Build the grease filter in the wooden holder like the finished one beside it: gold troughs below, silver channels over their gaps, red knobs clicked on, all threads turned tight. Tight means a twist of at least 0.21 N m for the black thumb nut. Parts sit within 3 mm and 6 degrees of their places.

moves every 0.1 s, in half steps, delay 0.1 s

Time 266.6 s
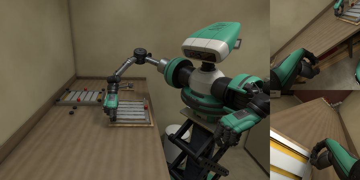C522 R472631465500600501481501402019t515530624i524562626m506565626r491540558l479540553e512559561 L578594368500600500600500504016t515469625i523439626m507438626r490460566l479461559e682571376

R502498501500572500500t501516495m500491496r499501499l500501499e508484503
R502498501500576500500e500498500
R502498501500580500500e490514492
R499498502500586500500t503515495r500502499l500501499
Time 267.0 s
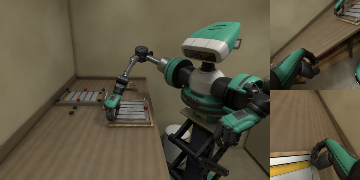C522 R472631465500600501435500424018t514530624i524561626m506566626r490541557l478541552e512558561 L578594368500600500600500504016t515469625i523439626m507438626r490460566l479461559e682571376

R501498503500598500500
R501498503502608501500
R501498503502614501500
R501500503503616499500e463468386
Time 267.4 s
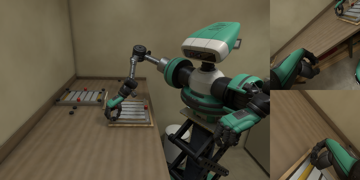C522 R472631465500600500401500484019t515530624i524562626m506566625r490543556l478542551e506551546 L578594368500600500600500504016t515469625i523438626m507438626r490460566l479461559e682571376

R501500503503618499500
R503500503503618499500
R503500503502616501500
R504500501501616498500e486516417
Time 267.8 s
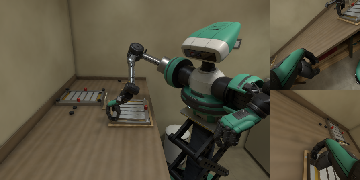C522 R471631465499600500422499562019t516530624i524562626m506565625r490543556l478542551e500549524 L578594368500600500600500504016t515469625i523439626m507438626r490460566l479461559e682571376

R504498501501616498500e483540439
R504498501501602498500e480552461
R501500503500560500500
R501498503500522500500
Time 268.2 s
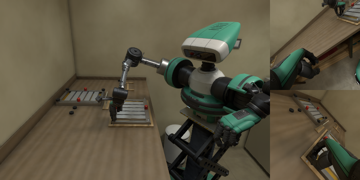C522 R472631465500600501485499599018t516530624i524562626m506565625r490543556l478542551e497557515 L578594368500600500600500504016t515469625i523439626m507438626r490460566l479461559e682571376

R502498501
hold
R502498501500498500500t500511497i499494498m500494498
R502498501500496500500t500502500i500499500m500499500
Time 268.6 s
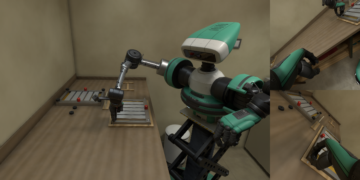C522 R472631465500600501489499599019t516529624i524561625m506564625r490543556l478542551e497557515 L578594368500600500600500504016t515469625i523439626m507438626r490460566l479461559e682571376

R502498501500494500500t500499500i500501500m500501500
R502498501500492500500t500499500i500501500m500502500
R502500501500480500500t500498500i500502500m500502500
R502500501500442500500t500498500i500502500m500502500e509472524
